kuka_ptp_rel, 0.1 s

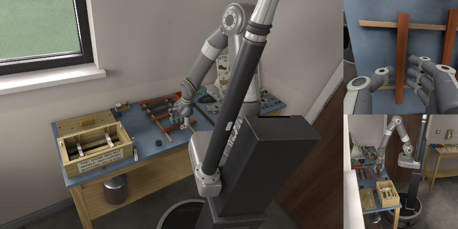R joints -18 22 7 138 -16 16 10, 407 157 37, 10 4 -99, 92 37 10, 29, tips 0 -27 176, 30 26 178, 0 26 178, -30 25 179. Torso joints 820. Base. Camera -501 416 866, 75 -17 -63, -13 -99 11

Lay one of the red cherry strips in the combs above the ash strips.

PTP_REL {A1 -0.01, A2 0.13, A3 -0.08, A4 0.12, A5 -0.03, A6 -0.31, A7 0.13}
GRIP(29.8)
